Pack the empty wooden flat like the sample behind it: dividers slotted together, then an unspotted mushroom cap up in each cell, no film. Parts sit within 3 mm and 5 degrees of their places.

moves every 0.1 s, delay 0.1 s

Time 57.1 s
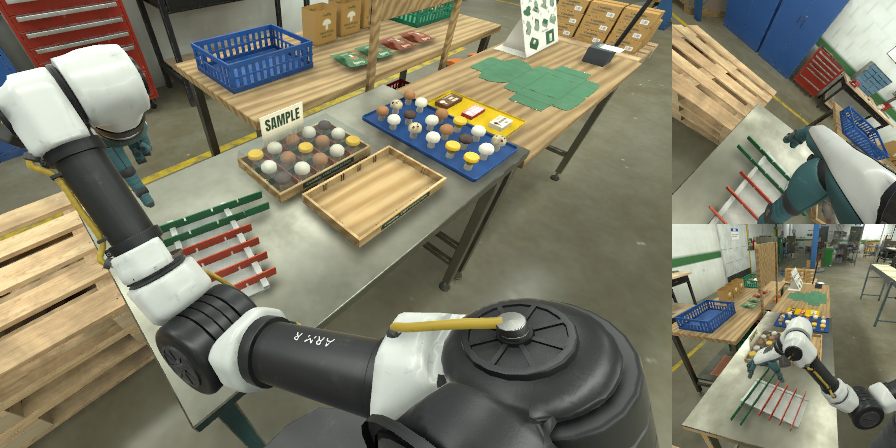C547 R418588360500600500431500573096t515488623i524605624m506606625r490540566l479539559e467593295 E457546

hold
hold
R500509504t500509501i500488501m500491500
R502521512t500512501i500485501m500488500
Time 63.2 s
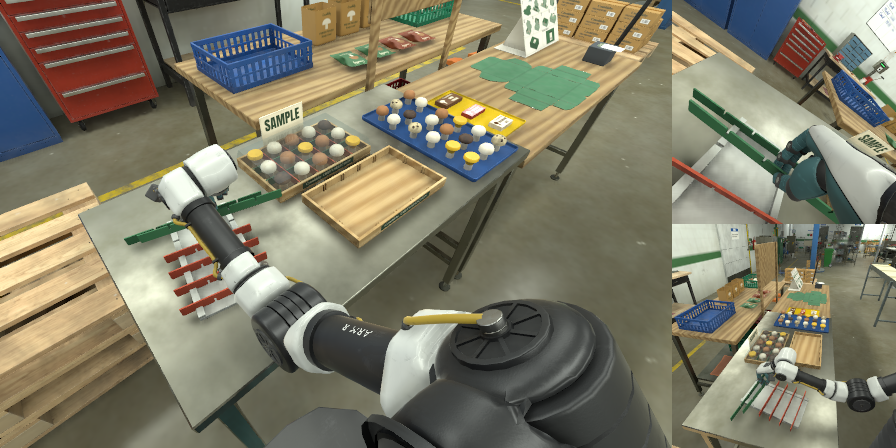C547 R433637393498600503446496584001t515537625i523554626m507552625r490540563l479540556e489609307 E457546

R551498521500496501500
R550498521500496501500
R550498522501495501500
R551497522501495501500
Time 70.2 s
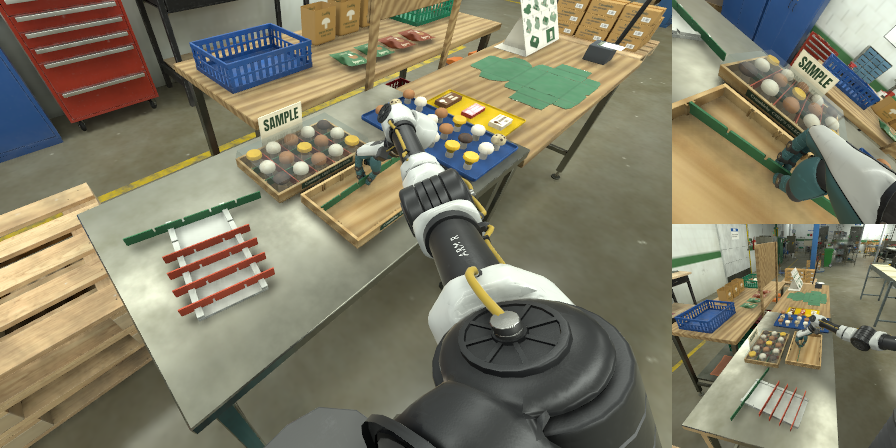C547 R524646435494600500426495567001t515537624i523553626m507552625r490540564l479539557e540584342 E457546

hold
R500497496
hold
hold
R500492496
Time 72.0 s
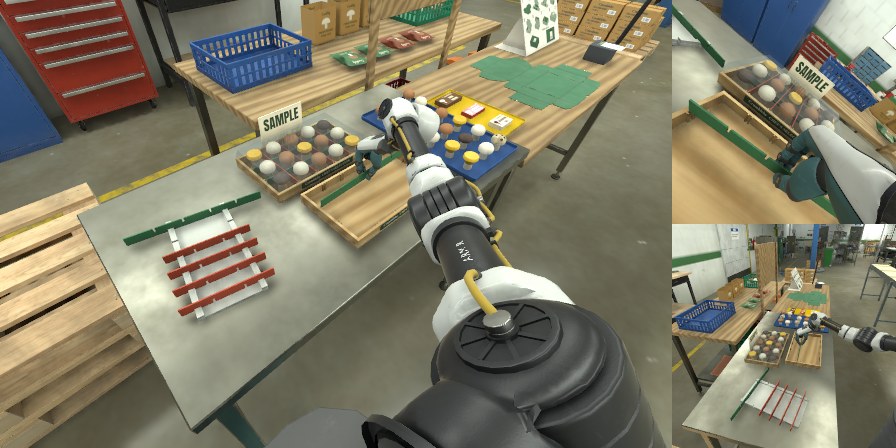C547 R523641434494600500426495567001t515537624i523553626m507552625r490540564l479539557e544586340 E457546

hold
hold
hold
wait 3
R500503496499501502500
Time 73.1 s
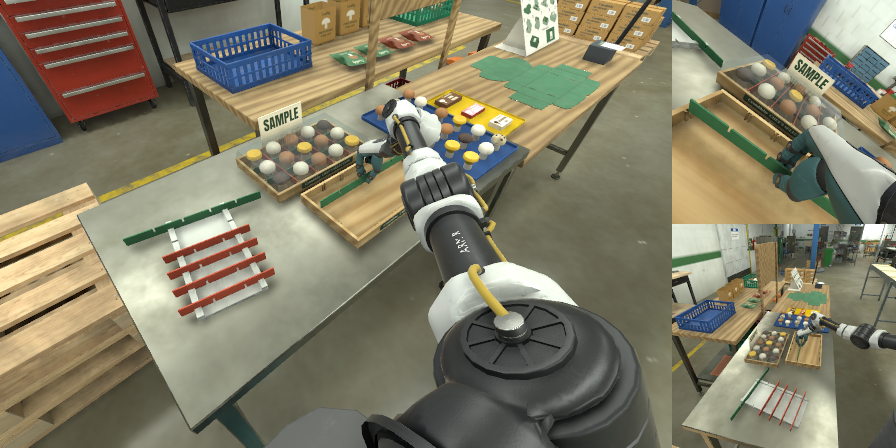C547 R524645435489599498427493568001t515537624i523553626m507552625r490540564l479539557e540582343 E457546

hold
hold
hold
hold
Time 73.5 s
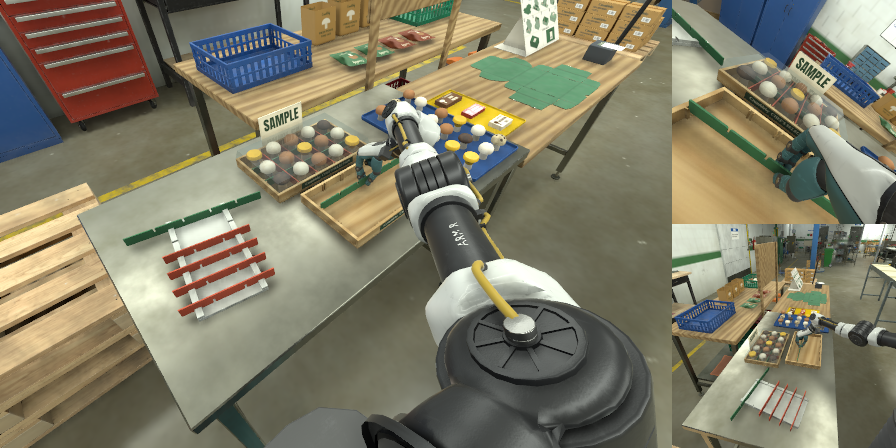C547 R524646435489599498427494568001t515537624i523553626m507552625r490540564l479539557e537578345 E457546

hold
hold
hold
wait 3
Re504505498
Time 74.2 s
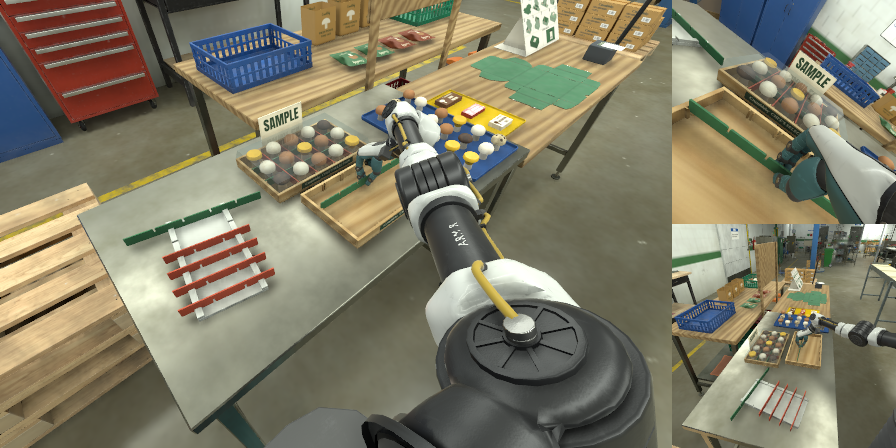C547 R524646435489599498427494568001t515537624i523553626m507552625r490540564l479539557e537578345 E457546

R500497495e508512495 B500499501
R501497494
R501497494 B500498501
R501497494 B500497501
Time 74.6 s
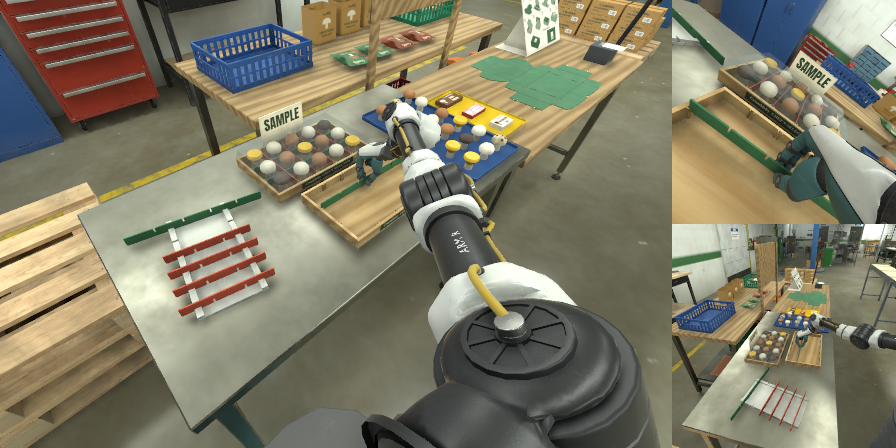C547 R524646434490599498426494567001t515537624i523553626m507552625r490540564l479539557e540582343 E457546

R501497494500501500500 B500497502
R502497494 B501497503
R501497493 B501497503
R501497493 B501496503
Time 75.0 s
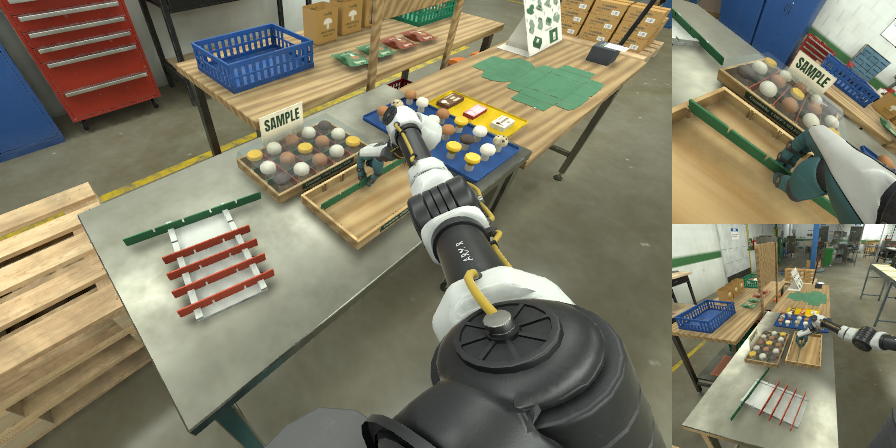C547 R524646433490599498427494568001t515537624i523554626m507552625r490540564l479539557e544586340 E457546

R501498493500501500500 B500496503
R502497493 B500496503
R502498493 B500496503
R502497494 B501496503
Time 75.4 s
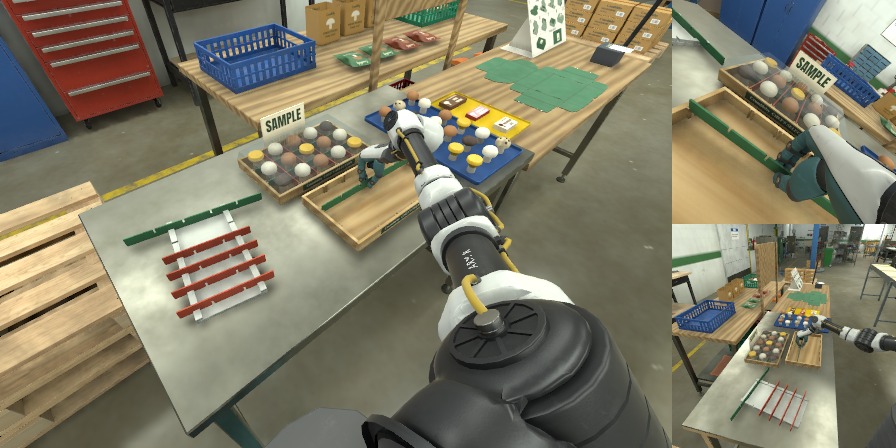C547 R525646431490599498428494569001t515537624i523554626m507552625r490540564l479539557e548590337 E457546

R501497494 B501496503
R501497494500501500500 B500496503
R501498494 B500496503
R502498494 B500497503
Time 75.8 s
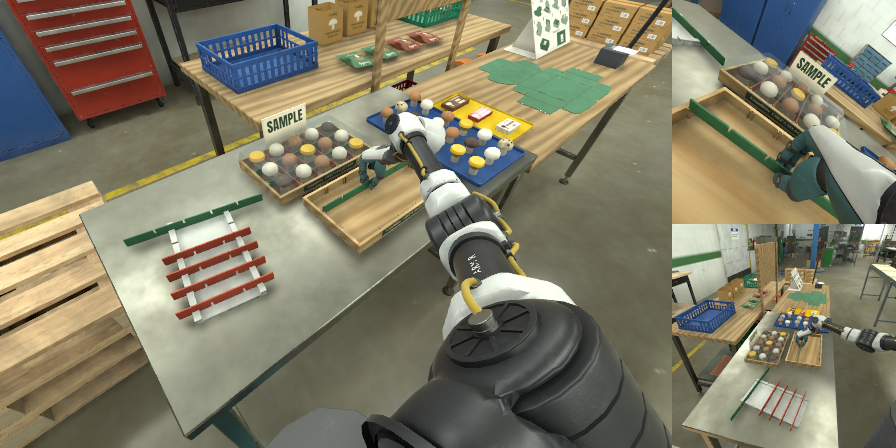C547 R526646430490599498428494569001t515537624i523554626m507552625r490540564l479539557e552591336 E457546

R501497495 B501497502
R501497495500501500500 B500497502
hold
B500499501
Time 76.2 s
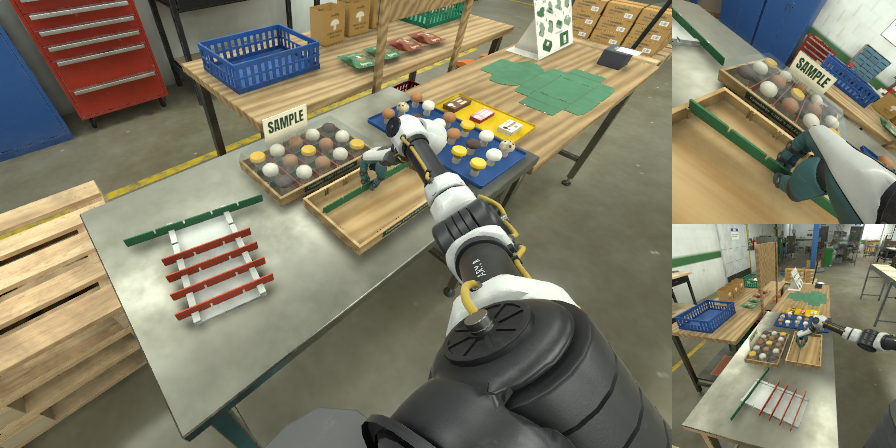C547 R526646429490599498429494570001t515537624i523554626m507552625r490540564l479539557e555592334 E457546

R500498496 B501499501
hold
hold
hold
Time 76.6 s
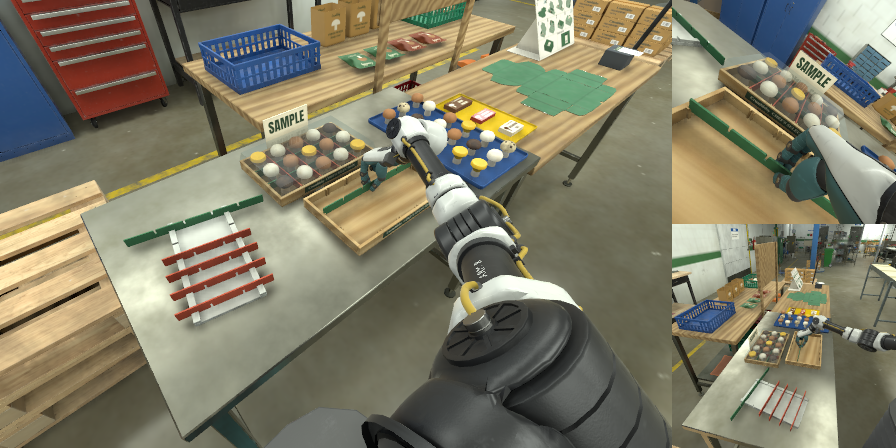C547 R526646428490599498429494570001t515537624i523554626m507552625r490540564l479539557e555593334 E457546

hold
R500502498
R500506498
R499505498
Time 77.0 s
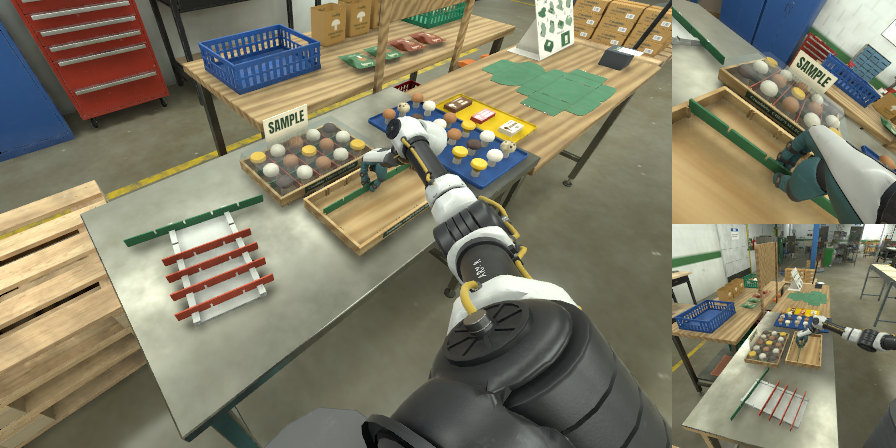C547 R526647428489599498429494570001t515537624i523554626m507552625r490540564l479539557e555593334 E457546

R499500498501500500500
hold
hold
hold
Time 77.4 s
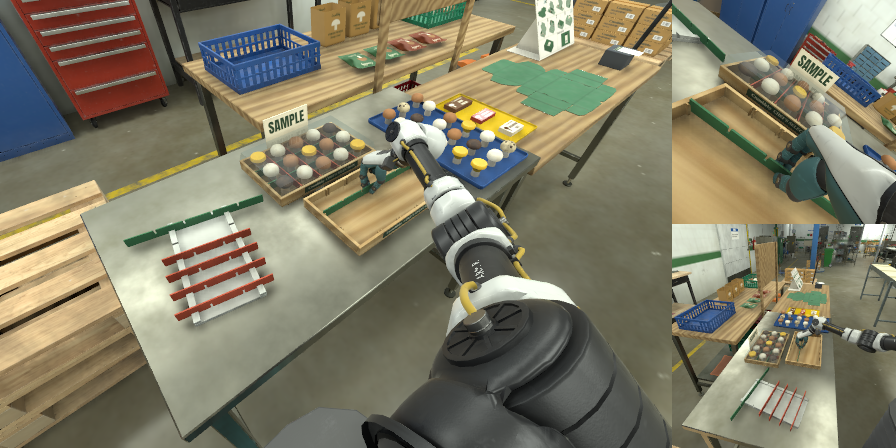C547 R526648428489599498429494570001t515537624i523553626m507552625r490540564l479539557e554593334 E457546

hold
hold
R499498499
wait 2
Rt501503500
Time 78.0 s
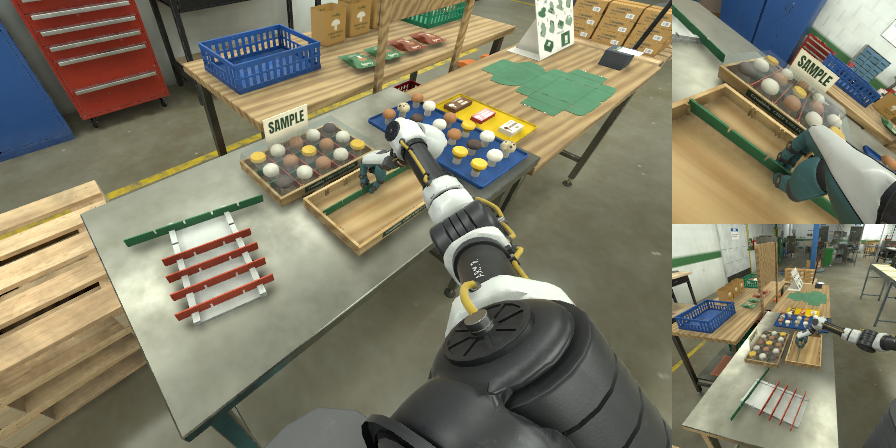C547 R526648429489599498429494570001t515537624i523553626m507552625r490540564l479539557e554593334 E457546

hold
Rt501502500m500499500
Rt500500499m500499500
Rt500498500i500501500m500501500
Rt500496500i500503500m500503500
R500495497t500495500i500506500m500506500
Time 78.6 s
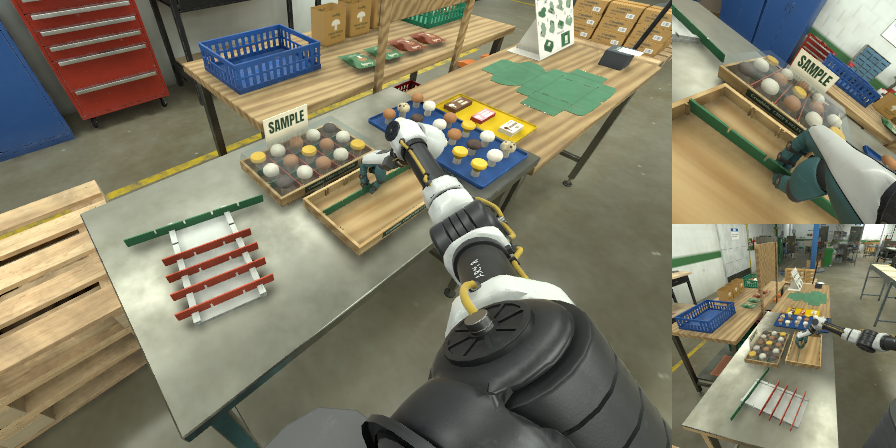C547 R526648429489599498429494570002t515536625i523554626m507552625r490540564l479539557e554593334 E457546

R500485497t500488500i500512500m500514500r500500501l500500501
R498474497t500491500r500500502l500500502
R486468492t500496500
R472470486499501501500
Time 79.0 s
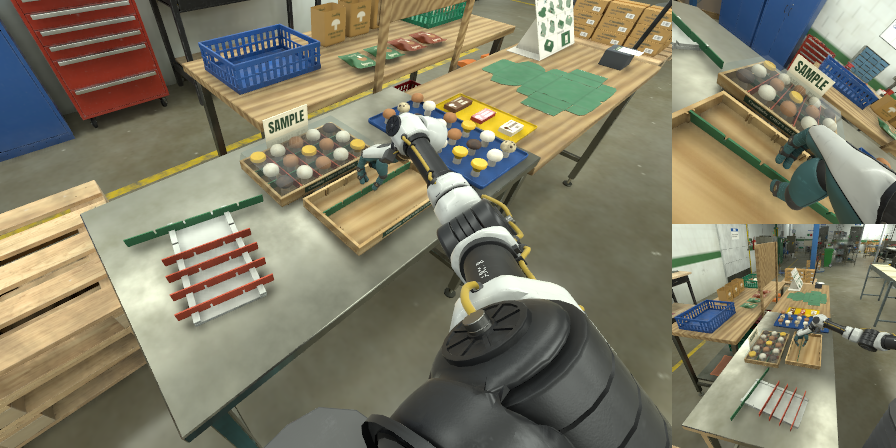C547 R525642428489599498429494570024t515526625i523565626m507565625r490540565l478539559e556592334 E457546

R458479480499503501500r500500501
R450489477499504501500
R446496476499504501500
R447497477499504501500
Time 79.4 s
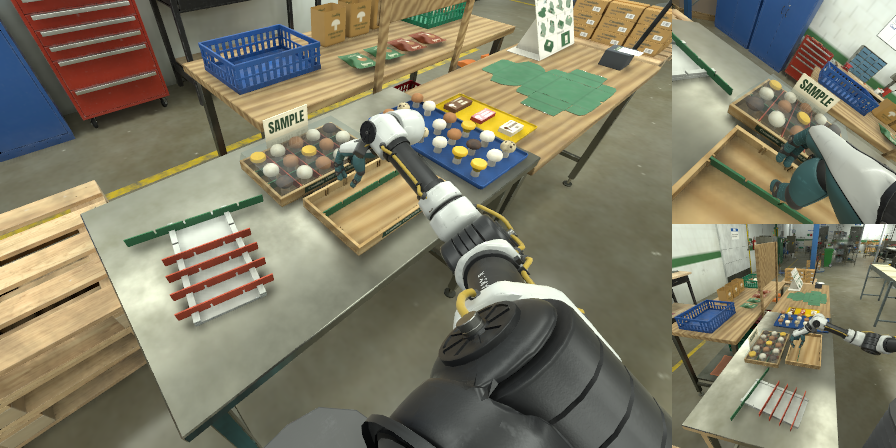C547 R508635421488599498432494573025t515527625i523566626m507567625r490540566l478539559e558597330 E457546

R447497477499505501500
R447496478498505501500
R447496480498504501500
R445497481499504501500
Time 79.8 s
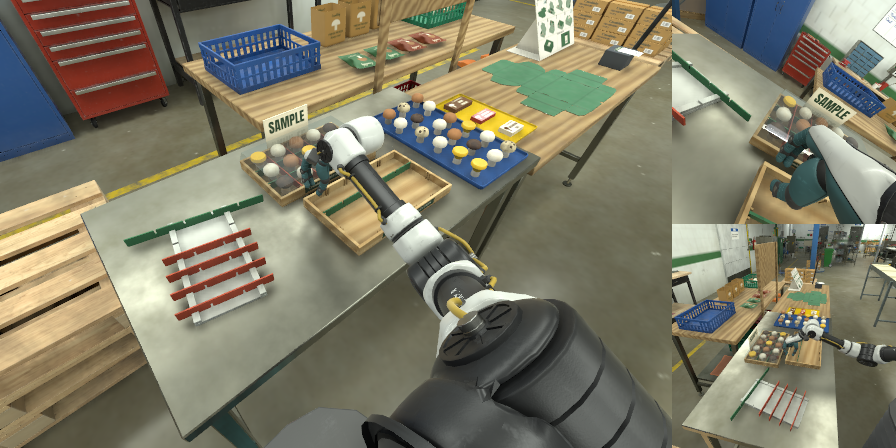C547 R486634412487599496437495578025t515527625i523566626m507567625r490540566l478539559e546607326 E457546

R446497482499504501500
R445497483499504501500
R445497485499505500500
R445497486499505500500
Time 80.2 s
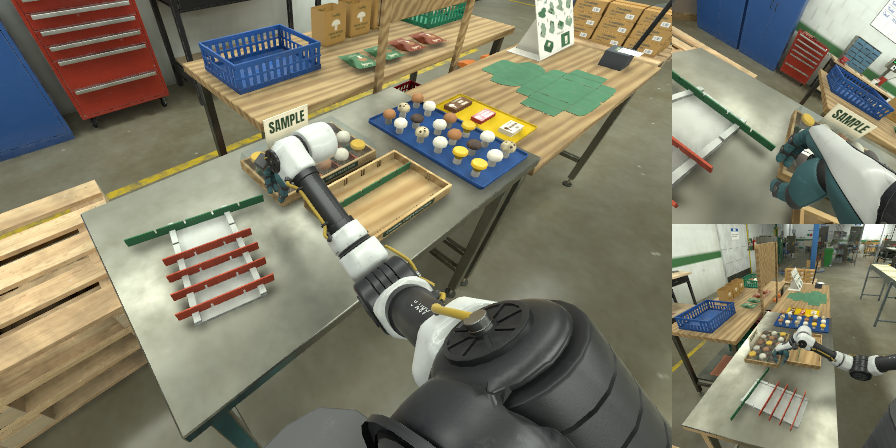C547 R464634405485599495442495581025t515527625i523566626m507567625r490540566l478539559e525612322 E457546

R445497487499504501500
R444497488499504501500
R445497490499504501500
R444497490500504501500
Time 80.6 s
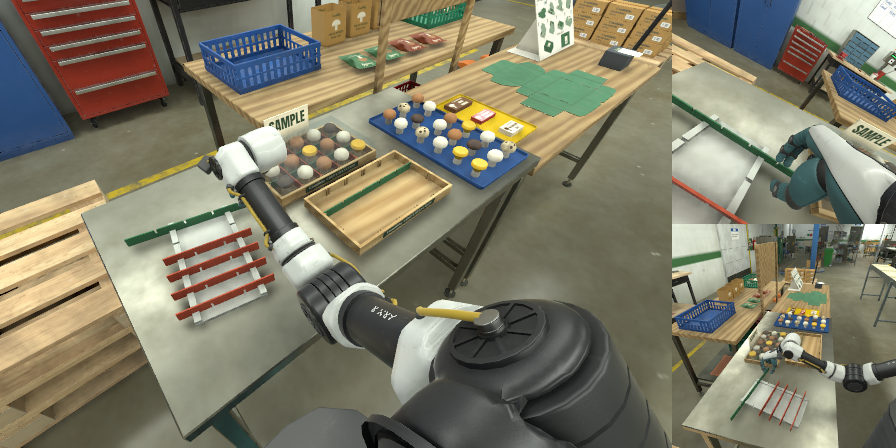C547 R441633400484599494447497585025t515527625i523566626m507567625r490540566l478539559e503610317 E457546

R447500490500504501500
R452505490500503501500
R466511493
R482515496500501500500
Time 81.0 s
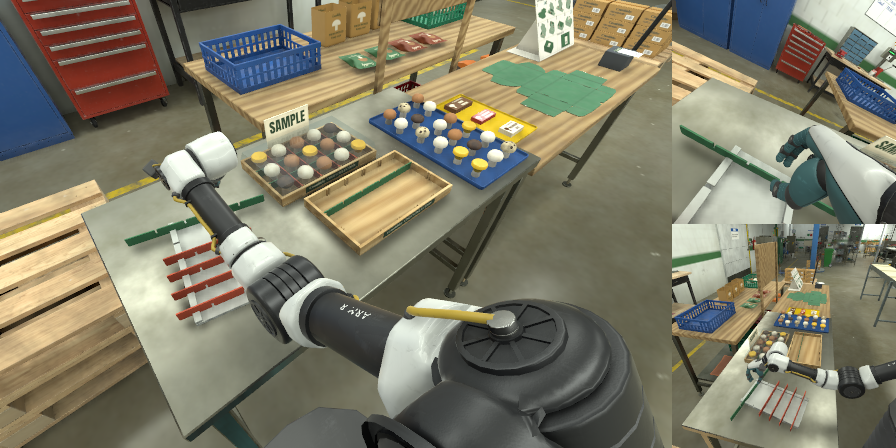C547 R420635397483598494451497587025t515527625i523566626m507567625r490540566l478539559e487602314 E457546

R495511498
R499503498
hold
hold
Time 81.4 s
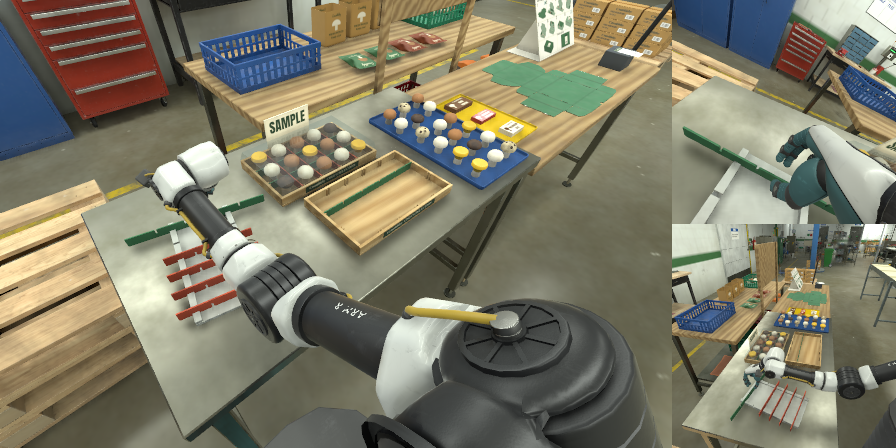C547 R417639396483598494452497588025t515527625i523566626m507567625r490540566l478539559e484600313 E457546

hold
hold
hold
R501498500
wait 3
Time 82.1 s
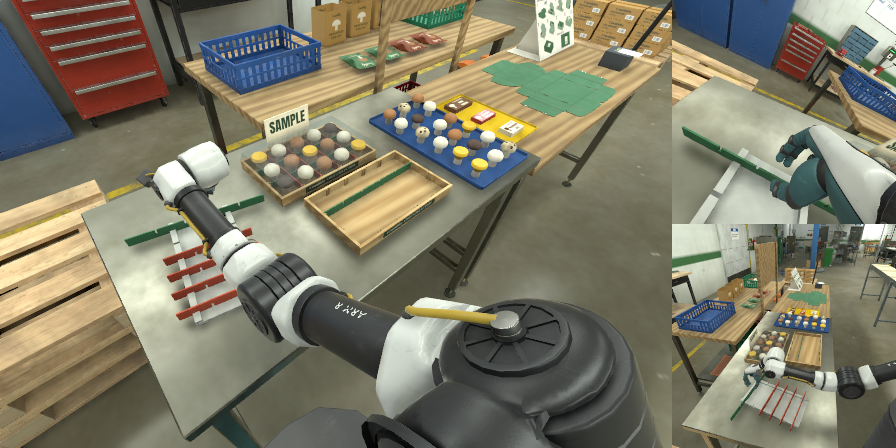C547 R418639397483598494452497588025t515527625i523566626m507567625r490540566l478539559e484600313 E457546

R500508499t500506500i500494500m499495500
R501517500
R501518500t500506500i500494500m500495500
R501511499501500500500t500505500i500494500m500495500
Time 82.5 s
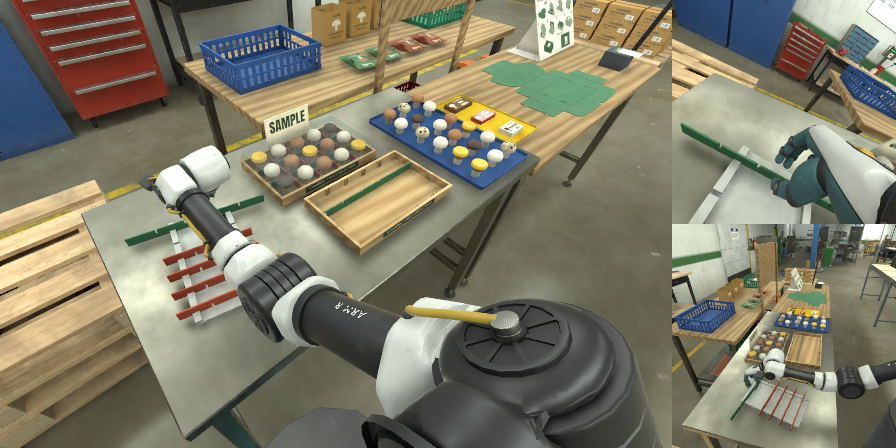C547 R418643397483598494452497588017t515531625i523562626m506563626r490540566l478539559e484600313 E457546

Rt500505500i500494500m500495500
R500500498t500505500i500494500m500494500
Rt500505500i500493500m500494500
Rt500505500m500494500
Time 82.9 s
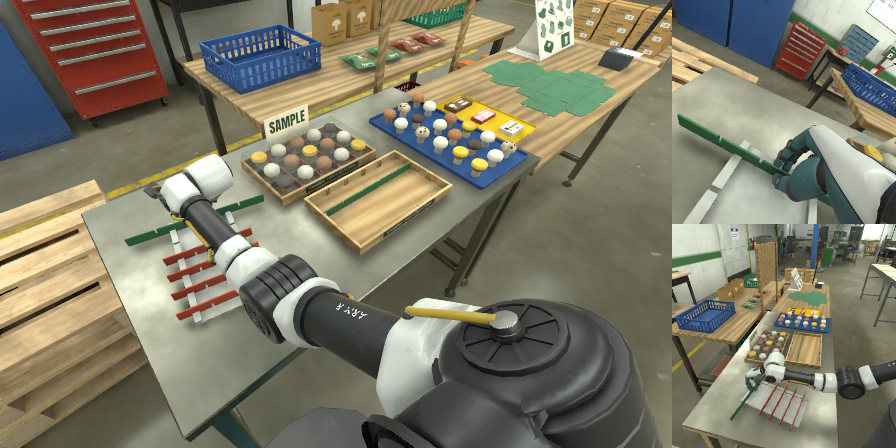C547 R418646397483598495452496588005t515537625i523556626m506558626r490540566l478539559e485601313 E457546

Rt500501499i500497499m500497499
Rt500506498i499496498r500500499
Rt500508497i499497498r500500497l501500497
Ri500499499
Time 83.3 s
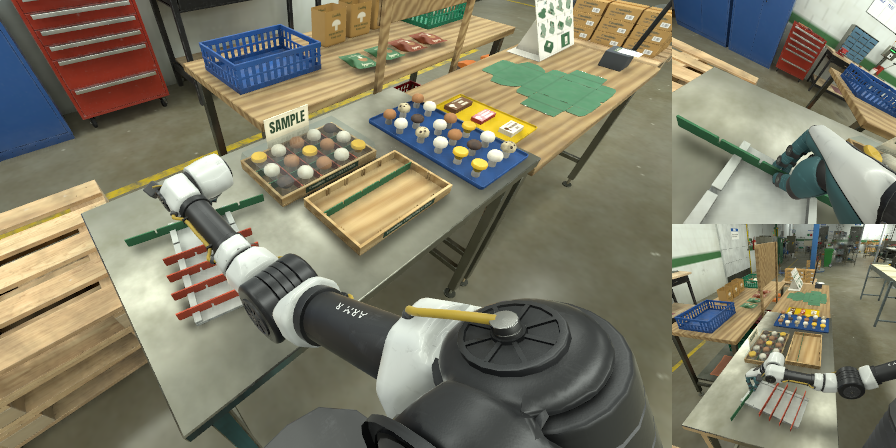C547 R418646397483598495452496588000t515537625i523551626m506553625r490540566l478539559e485600313 E457546

Rt501507497i500500499r500500497
R500494498t501506498r500500497l500501498
R500489498i500500499r500501498
R500483499t501505499m500501500
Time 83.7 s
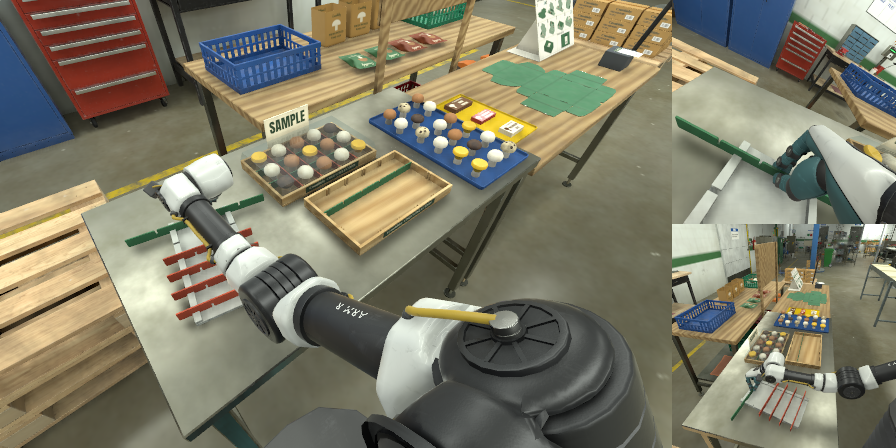C547 R418646397483598495452496588000t515537625i523551626m506553625r490540562l479539556e485601313 E457546

R500480499500499499500
R500479499i500501500l500500501
R500483498i501503500r500500501
R500490498i501503500m500498499
